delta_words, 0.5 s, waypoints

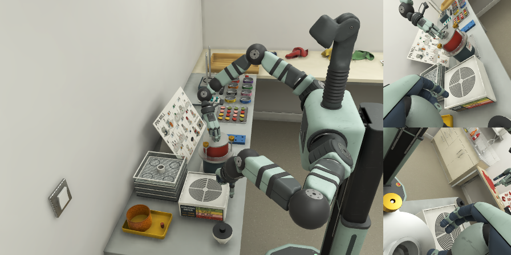R 62 878 1247, -1 100 0, 29 0 -96, 36, tips 12 15 104, 20 64 105, 5 64 105, -9 34 55. L 84 824 851, 0 100 0, 31 0 -95, 41, tips 13 -2 104, 12 -76 106, 5 -37 63, -8 -34 56. Base. Camera 1118, -3 55 84, 100 5 0

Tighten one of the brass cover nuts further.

R left 23 near 8 ccw 55 open 1t500500500i500500500m500499500r500500499 L near 1 tipaway 0 close 1t500500500i500501500m500500501r500500499 B500500500
